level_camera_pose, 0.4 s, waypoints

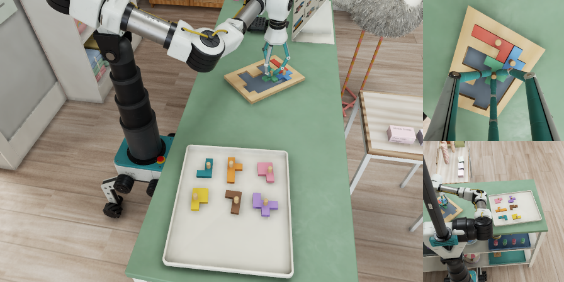R 212 807 1078, 0 100 1, 46 1 -89, 14, tips 0 -13 198, 11 7 198, -12 7 198. Base. Camera 1660, -3 75 66, 100 3 0
R553702519500600501546501411014t500500500i500500500m500500500 B500500500

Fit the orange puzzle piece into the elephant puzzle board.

R553694518500600501546501411036t500488501i510506501m491505501
